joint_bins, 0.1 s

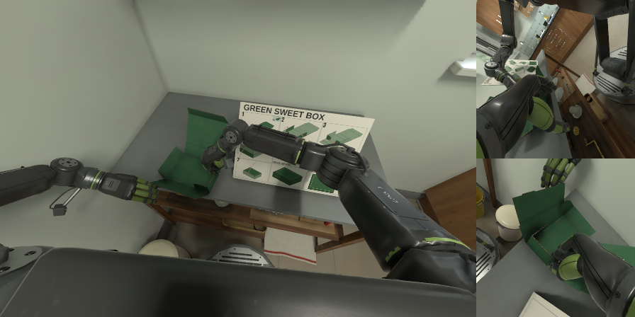R joints 63 4 -83 73 78 -59 -27, 422 125 858, -4 -11 -99, -3 99 -11, 0, tips 19 40 123, 22 52 125, 4 47 123, -11 43 120, -27 49 109. L joints 35 87 -74 95 148 -59 -136, 292 365 862, 20 -28 -94, 22 95 -24, 81, tips 15 1 124, 21 -95 125, 4 -95 125, -13 -95 122, -27 -92 108. Torso joints 477. Base. Head 5 55. Camera 91 8 1434, 57 5 -82, 9 -100 0

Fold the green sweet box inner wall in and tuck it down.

128 128 128 128 128 128 128 0 128 128 128 128 128 128 128 128 128 128 128 128 128 128 128 132 119 131 115 127 112 129 214 128 128 128 128 128 128 128 128 128 128 128 128 128 128 128 128 128 128 128 128 128
